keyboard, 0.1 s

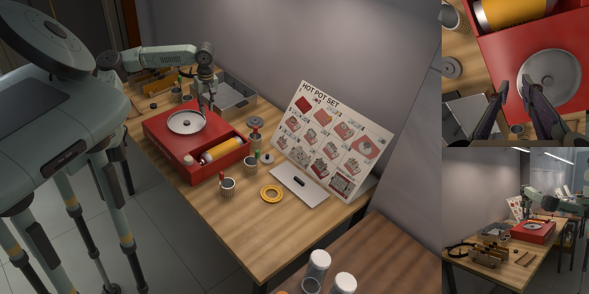R -59 924 1227, -1 100 -1, -92 -1 -39, 25. Base. Camera 1080, 0 68 73, 100 0 0

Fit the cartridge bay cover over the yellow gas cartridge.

> d18 f1 s14 q1 z3
